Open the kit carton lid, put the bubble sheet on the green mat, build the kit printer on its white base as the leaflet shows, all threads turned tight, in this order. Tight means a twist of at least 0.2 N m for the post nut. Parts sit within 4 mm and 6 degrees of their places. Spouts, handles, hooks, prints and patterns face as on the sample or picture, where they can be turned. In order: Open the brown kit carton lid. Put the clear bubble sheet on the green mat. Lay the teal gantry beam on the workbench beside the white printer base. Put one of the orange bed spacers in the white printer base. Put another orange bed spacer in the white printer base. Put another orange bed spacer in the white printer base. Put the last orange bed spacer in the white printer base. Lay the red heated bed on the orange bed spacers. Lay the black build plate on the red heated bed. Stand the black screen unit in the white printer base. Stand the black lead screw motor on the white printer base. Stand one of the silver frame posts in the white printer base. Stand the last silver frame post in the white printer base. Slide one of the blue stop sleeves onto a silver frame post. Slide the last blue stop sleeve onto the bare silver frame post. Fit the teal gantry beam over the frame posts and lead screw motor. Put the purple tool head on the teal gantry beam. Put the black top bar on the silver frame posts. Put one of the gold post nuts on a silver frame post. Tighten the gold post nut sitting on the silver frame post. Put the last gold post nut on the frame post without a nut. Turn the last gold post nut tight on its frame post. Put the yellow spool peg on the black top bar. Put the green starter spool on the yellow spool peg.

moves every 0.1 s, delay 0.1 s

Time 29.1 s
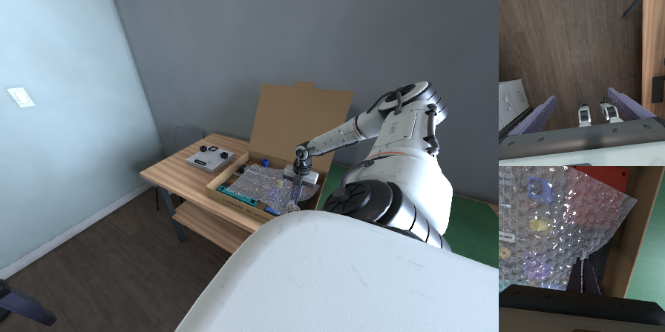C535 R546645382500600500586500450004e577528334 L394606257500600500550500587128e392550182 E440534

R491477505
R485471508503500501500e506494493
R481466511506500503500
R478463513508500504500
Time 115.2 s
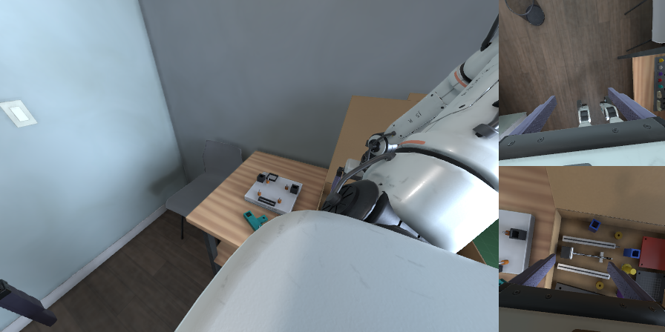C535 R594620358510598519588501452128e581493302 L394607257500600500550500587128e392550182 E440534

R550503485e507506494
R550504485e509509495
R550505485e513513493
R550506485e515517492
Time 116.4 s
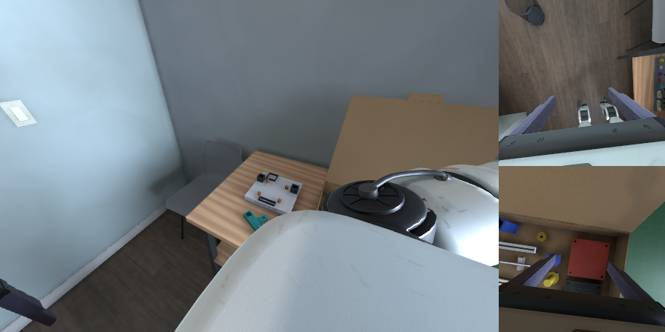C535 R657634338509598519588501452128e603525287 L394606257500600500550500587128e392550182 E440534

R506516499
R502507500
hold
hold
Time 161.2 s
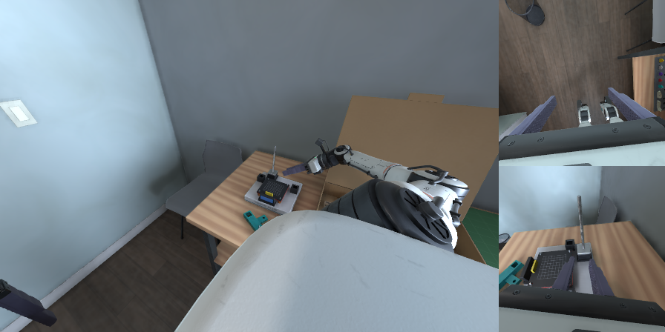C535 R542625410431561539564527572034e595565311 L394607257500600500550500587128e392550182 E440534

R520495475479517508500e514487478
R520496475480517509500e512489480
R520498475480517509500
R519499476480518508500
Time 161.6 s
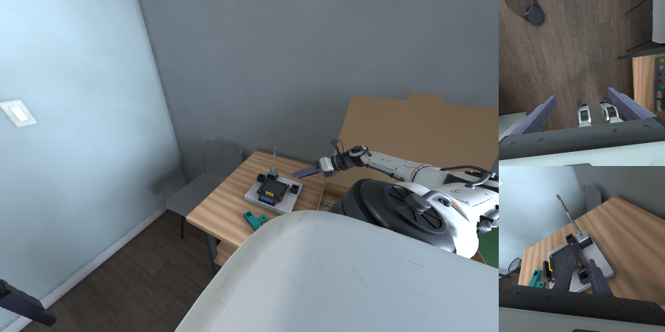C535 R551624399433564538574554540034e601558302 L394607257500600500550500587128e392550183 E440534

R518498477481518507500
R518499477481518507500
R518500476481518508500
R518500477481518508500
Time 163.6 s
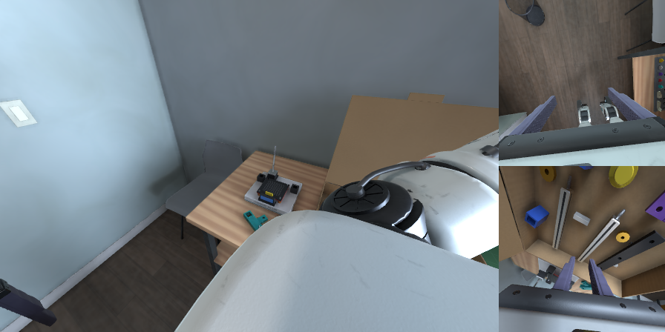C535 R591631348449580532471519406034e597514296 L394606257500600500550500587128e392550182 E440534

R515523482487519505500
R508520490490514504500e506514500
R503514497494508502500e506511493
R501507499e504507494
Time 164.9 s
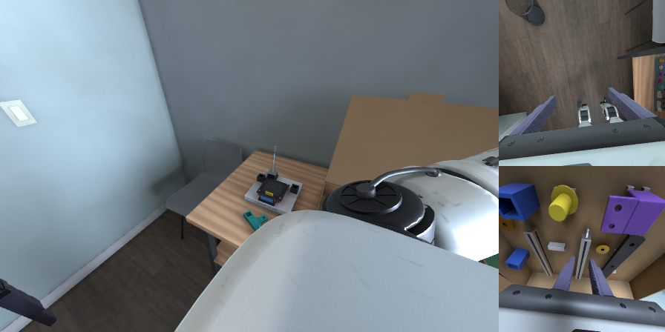C535 R596643341452582531446500416034e602524292 L394606257500600500550500587128e392550182 E440534

R500509500e504511494
R500505500
hold
R500500499
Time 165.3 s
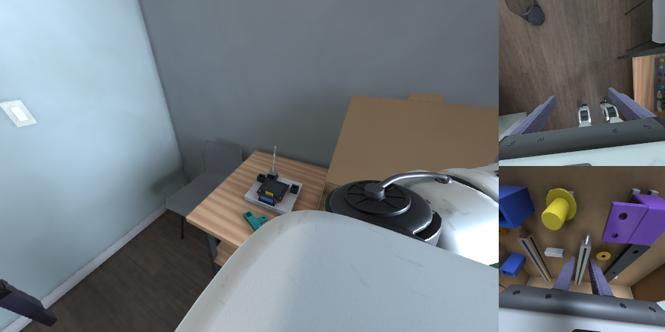C535 R596648341452582531446500416034e604529289 L394607257500600500550500587128e392550182 E440534

R500500499500500500475
hold
hold
hold
hold
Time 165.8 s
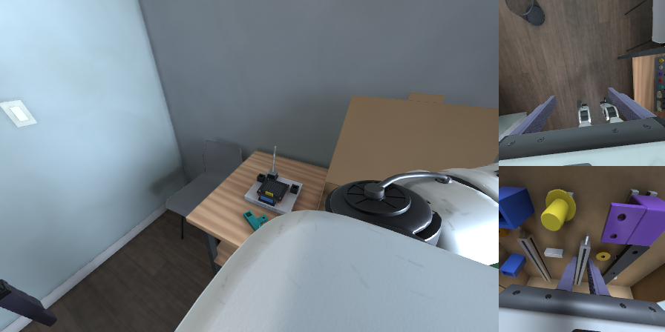C535 R596648341452582531446500416019e604529289 L394607257500600500550500587128e392550182 E440534

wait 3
R500497501
R500491501500499500500
R499477500504494499500
R498464501508488497500e492471497
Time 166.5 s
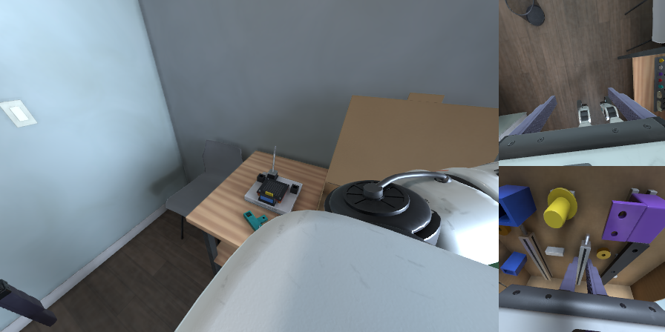C535 R596646341452582531446500416019e603527289 L394607257500600500550500587128e392550182 E440534

R495455504512483496500e487464503
R490453508514479495500e486465503
R487455512516477495500e485468504
R484459514516477495500e483471509
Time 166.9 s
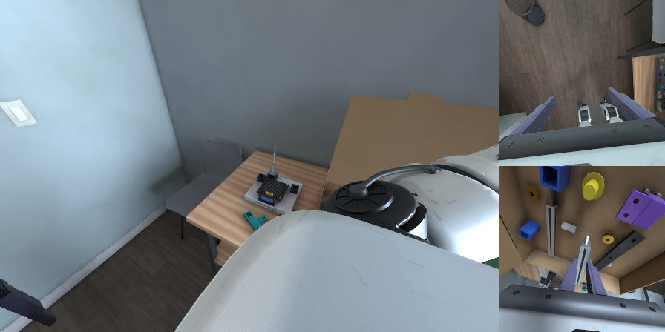C535 R594628343450581532469518407019e598512289 L394606257500600500550500587128e392550182 E440534

R480464517517478495500e482475511
R477468520517478494500e482478511
R476472522517478494500e484482510
R475475523517478494500e487486509
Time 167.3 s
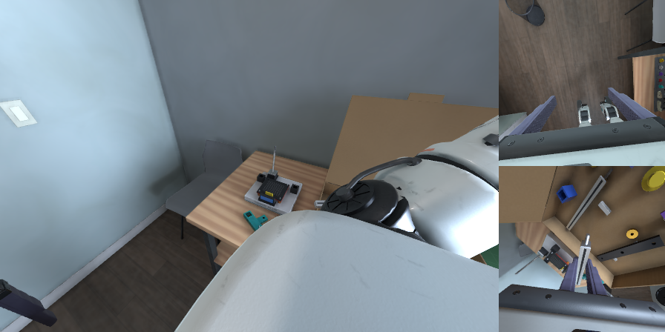C535 R584610352446577533510545411019e588498295 L394607257500600500550500587128e392550182 E440534

R473479523518478494500e489490507
R473482524518479494500e492493505
R473484525518479494500e495496503
R472486525518479494500e495497506
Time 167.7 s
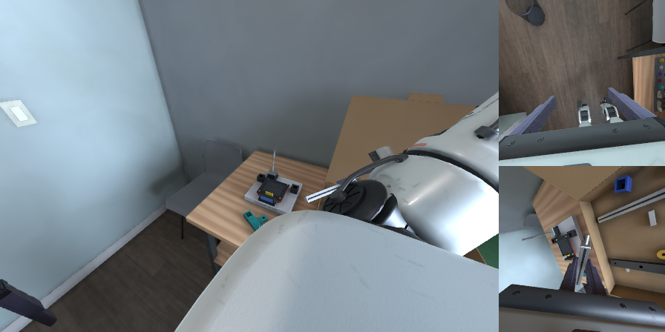C535 R574602361443574535538562431019e585495297 L394607257500600500550500587128e392550182 E440534

R472489525518480494500e493497511
R471490525519480493500e496500509
R471492525519480493500
R471492525519480494500
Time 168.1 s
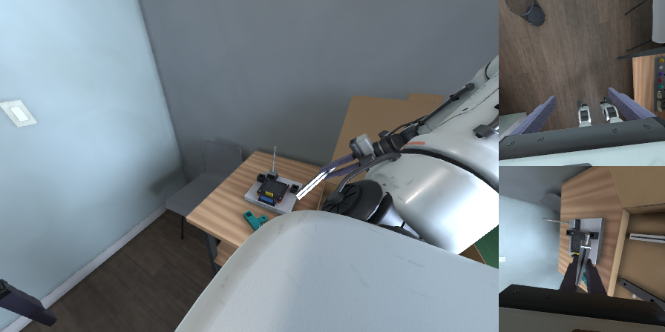C535 R561597372439571536562570466019e582494301 L394607257500600500550500587128e392550182 E440534

R471494526519480493500
R471495527519481493500
R470496527520482493500
R470497527520482493500
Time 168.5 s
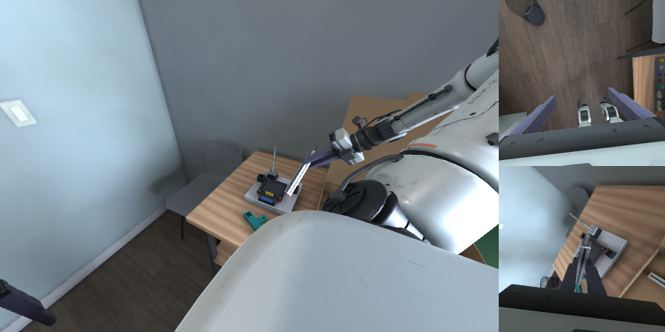C535 R548594384436568536574566508019e584498304 L394607257500600500550500587128e392550182 E440534

R470497527520482493500
R469498528520482493500
R467500529521482493500
R467501529521482493500
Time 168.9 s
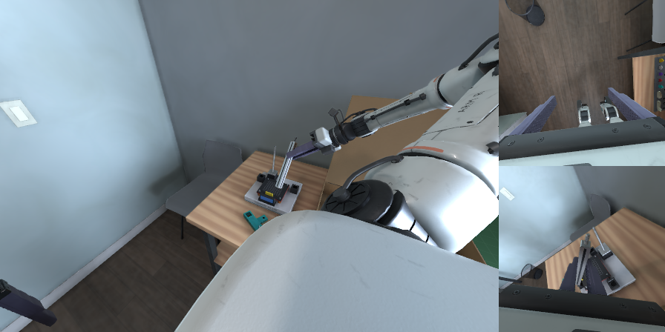C535 R533593398432563538572546553019e587508313 L394607257500600500550500587128e392550182 E440534

R466503530521483492500
R465505531521484492500
R467509529519485493500
R472512525517487494500
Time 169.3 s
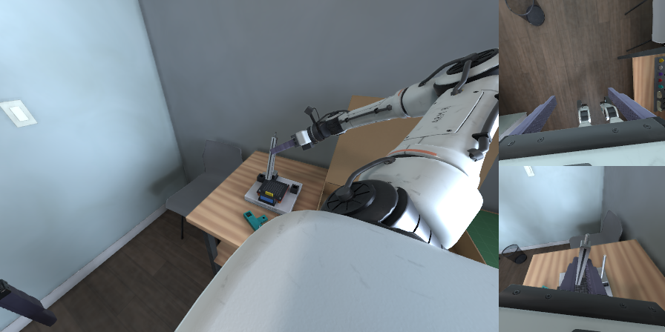C535 R519594410430560539560520578019e585516321 L394607257500600500550500587128e392550182 E440534

R482511516512492496500
R492509507506496498500
hold
R500502500
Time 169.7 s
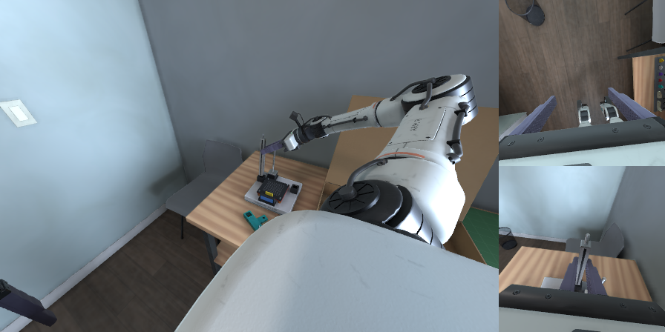C535 R510600418428557539548500587019e582526329 L394607257500600500550500587128e392550182 E440534

R501500500500500500500
hold
hold
R500502500
R500504500
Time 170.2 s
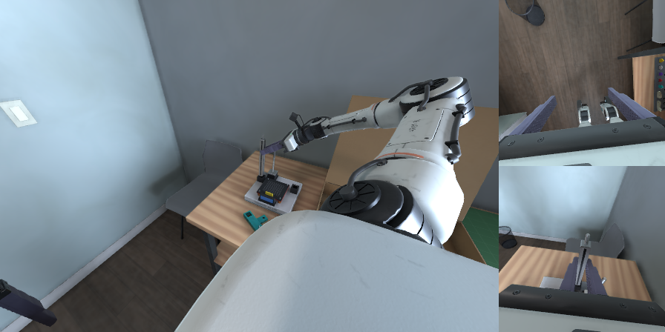C535 R511600418428557539548500588019e582526329 L394607257500600500550500587128e392550182 E440534

R500505500
R500504500
R500505500
R500506500
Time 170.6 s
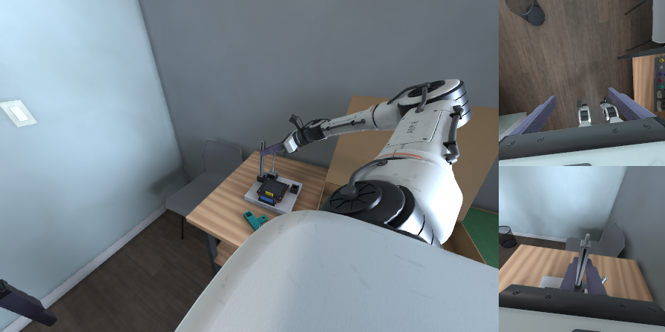C535 R511602418428557540548500587019e582527329 L394607257500600500550500587128e392550182 E440534

R500507499
R499509499
R499510500
R499511500
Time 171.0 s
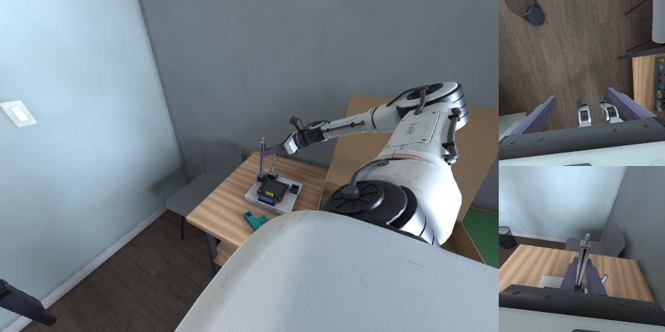C535 R511603418428557540549500587019e582528330 L394607257500600500550500587128e392550183 E440534

R499513500
R499514500
R499514500
R499514500
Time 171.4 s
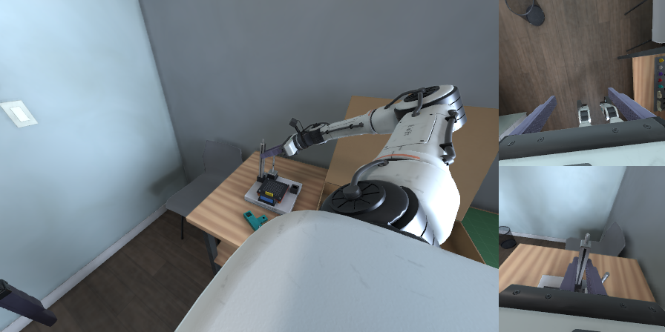C535 R511605418428557540549500587019e582529331 L394607257500600500550500587128e392550183 E440534

hold
hold
hold
R499511500
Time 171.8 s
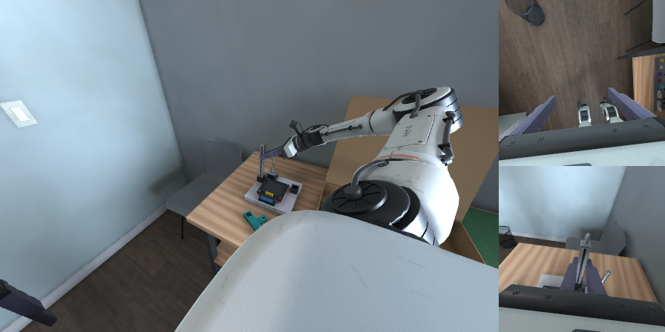C535 R511606418428557540549500587019e582530331 L394607257500600500550500587128e392550183 E440534

R499513500
R499514500
R499515500
R499515500
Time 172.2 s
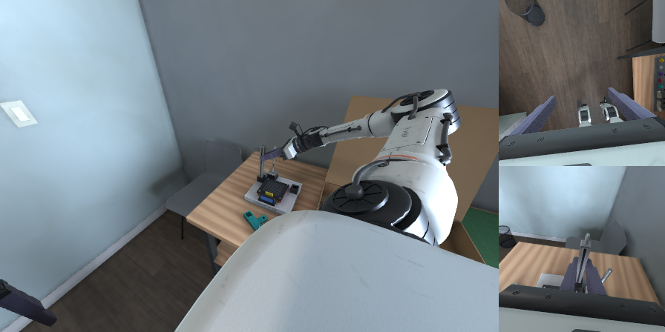C535 R511608418428556540549500587019e582531331 L394607257500600500550500587128e392550183 E440534

R499514500
R499514500
hold
hold
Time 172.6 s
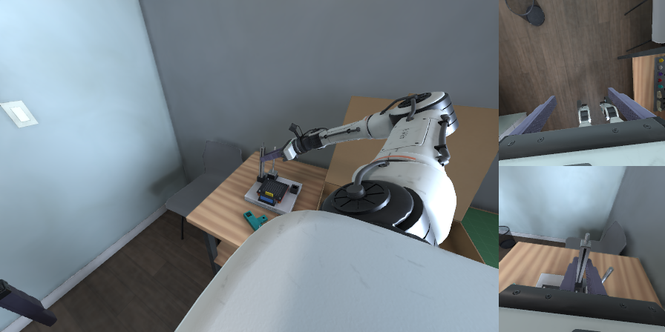C535 R511609418427556540549500587019e582532332 L394607257500600500550500587128e392550183 E440534

R500502502500500500500
hold
hold
hold
hold
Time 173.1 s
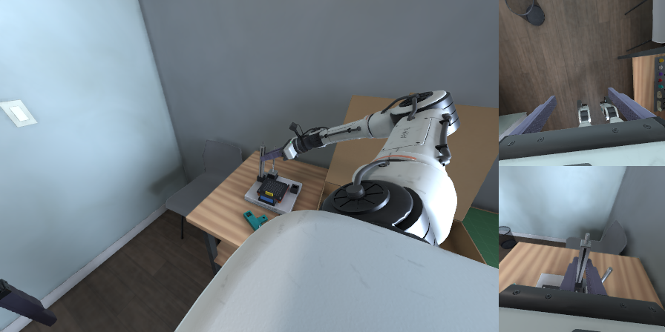C535 R511609418427556540548501587019e582532331 L394606257500600500550500587128e392550183 E440534

R500501501500500500500
hold
hold
hold
R500500500500500500500
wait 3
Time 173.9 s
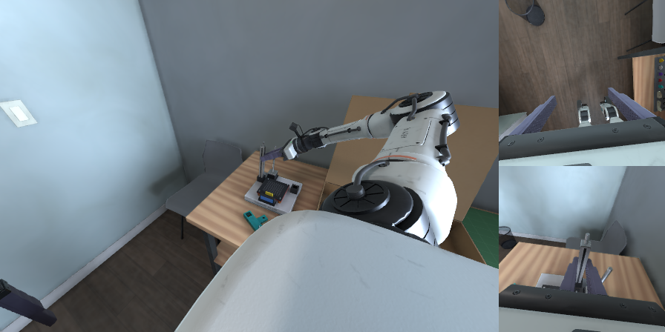C535 R511609418427556539548501588019e582532331 L394606257500600500550500587128e392550182 E440534

R500500500500500500510
R500505500500500499509
R499511499500500498500
R499513499
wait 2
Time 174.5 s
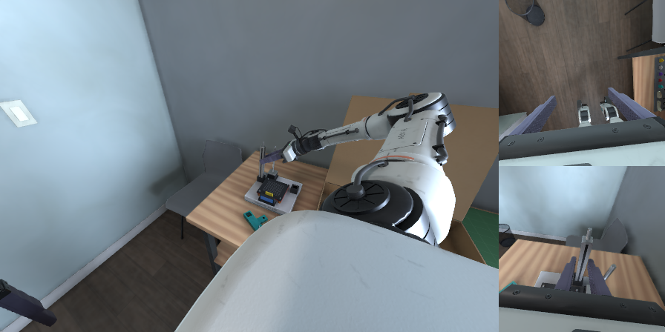C535 R511612417428557539548501588028e581533332 L394607257500600500550500587128e392550182 E440534

hold
hold
R503499498
R507497496
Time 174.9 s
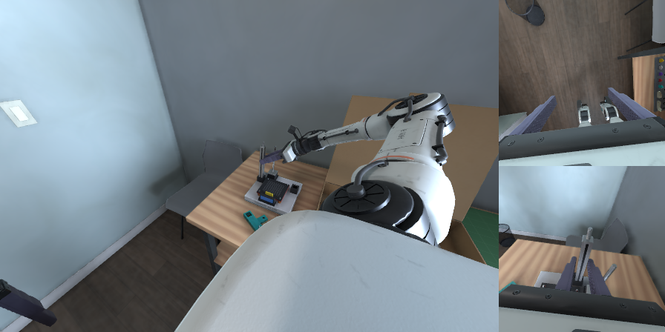C535 R511612417428557539548500588028e582532331 L394607257500600500550500587128e392550182 E440534

R513492493499501500500
R520488489496503501506
R525488487490507503500
R527491487484512505500
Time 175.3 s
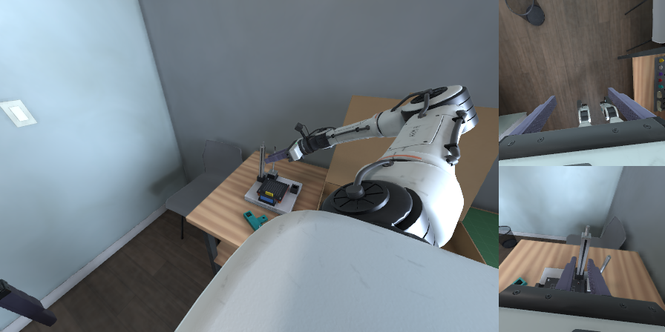C535 R518608414429558539552505586028e585529328 L394607257500600500550500587128e392550182 E440534

R527497486480515506500
R528503486479516506500
R528507486480517506500
R527509486480517506500
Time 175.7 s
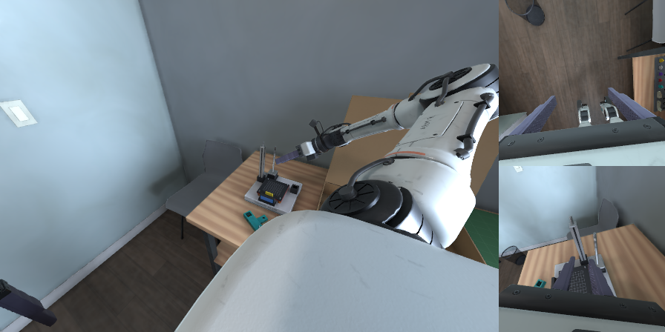C535 R530607407432563538568533565034e586521323 L394607257500600500550500587128e392550182 E440534

R526510487480517506500
R525510487481517505500
R524510488481518505500
R524510488481518505500
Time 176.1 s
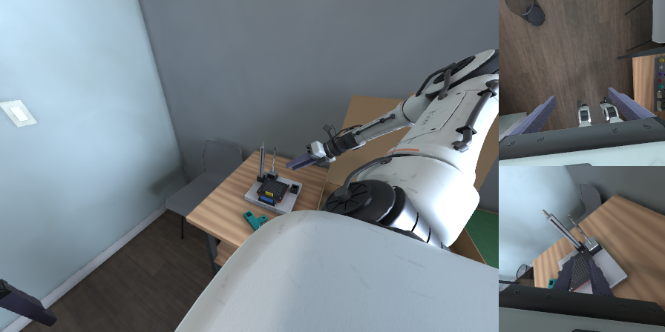C535 R542612401436569535577555532034e585516321 L394607257500600500550500587128e392550182 E440534

R524509488482518505500
R523509488482519504500
R523510488482519504500
R523510488482519505500
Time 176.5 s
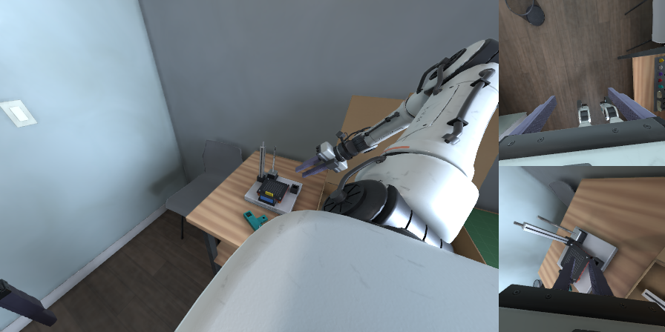C535 R553616395441574533575565487034e582512322 L394607257500600500550500587128e392550183 E440534

R523509489482520504500
R523509489483520504500
R523509488484521504500
R523509488484521504500
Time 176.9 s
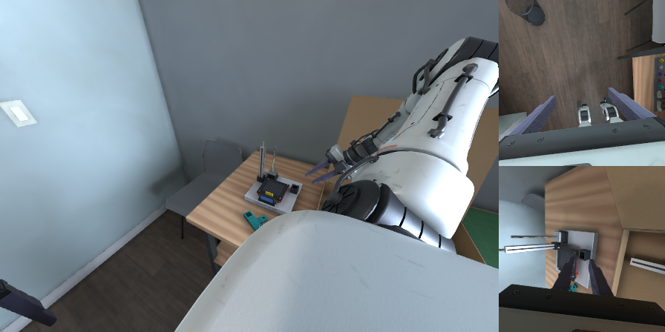C535 R563620391445578531562562453034e580511324 L394607257500600500550500587128e392550182 E440534

R523509488484521503500
R524510489484521503500
R524510488484521503500
R524509488485522503500
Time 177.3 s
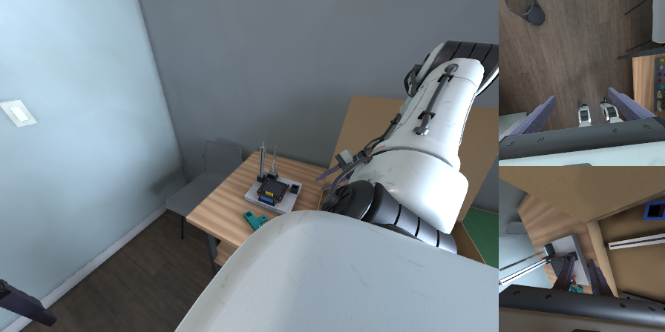C535 R573624386450582528538550422034e578512326 L394607257500600500550500587128e392550182 E440534

R524509488485522503500
R525510487485522503500
R525512487486523502500
R525512487487523502500
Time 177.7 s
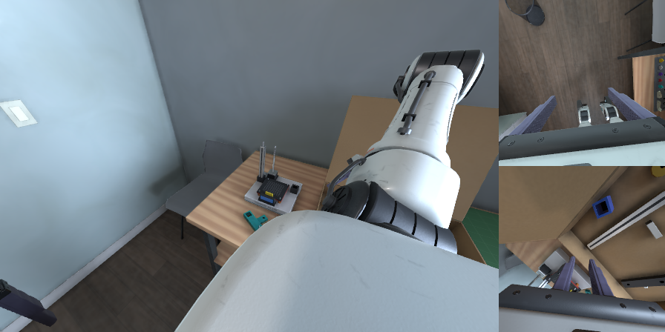C535 R584628380455586525506530405034e576514329 L394607257500600500550500587128e392550182 E440534

R525514487487523502500
R526516487487523502500
R524519488488522502500
R520521490489521501500
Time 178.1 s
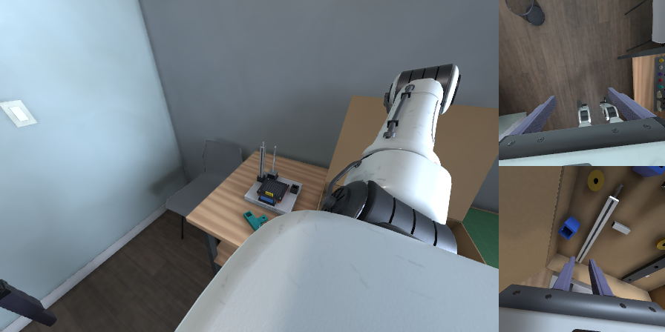C535 R595635374461589522470511405034e576520333 L394607257500600500550500587128e392550182 E440534

R513518494492515500500
R506512498496509500500
R502506499498504500500
hold
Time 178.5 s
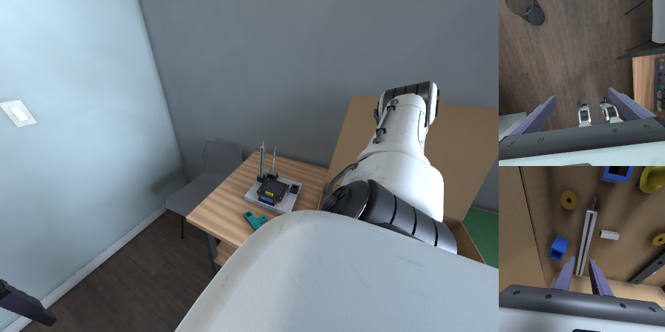C535 R600642372464591521452501412034e575528336 L394607257500600500550500587128e392550182 E440534

hold
hold
R500503500
R500507500
R500511500
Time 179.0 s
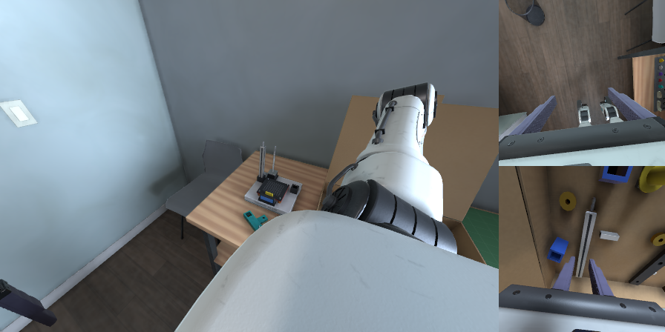C535 R600643372464591520452500412034e575528336 L394607257500600500550500587128e392550183 E440534

R500514500e495514506
R500513500e493514507
R501509500e494510505
R501504500e498505502
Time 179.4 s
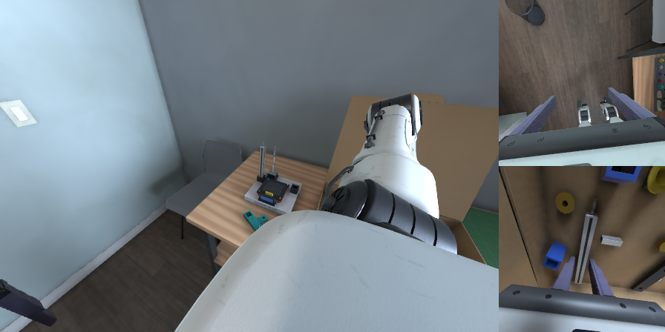C535 R600648372464591520452500412034e573535339 L394606257500600500550500587128e392550182 E440534

Re500501500
hold
R500500500500501499475
hold
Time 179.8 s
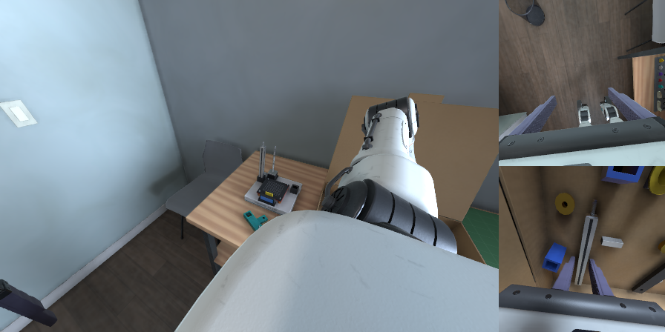C535 R600649372464591520451501413034e574535339 L394607257500600500550500587128e392550182 E440534

R500500499500500500500
hold
hold
hold
